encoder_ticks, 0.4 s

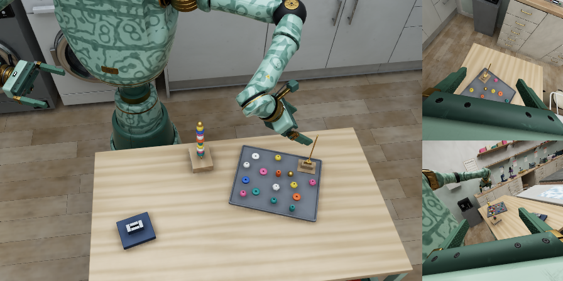R joints 23 55 -39 120 146 -49 124, 344 -83 317, 2 100 -7, 99 -3 -14, 110. L joints 71 89 -82 104 106 -140 5, 279 640 274, -33 64 -69, 89 46 0, 110. Torso joints 474. Base. Camera 1075 565 1204, -59 -14 -80, -23 97 0
2315,2670,1599,3418,3708,1485,3457,110,2858,3056,1111,3228,3254,459,2104,110,474,0,0,2048

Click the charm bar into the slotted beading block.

2315,2669,1599,3418,3707,1485,3457,110,2799,3017,1079,3184,3169,566,2073,74,474,0,0,2048
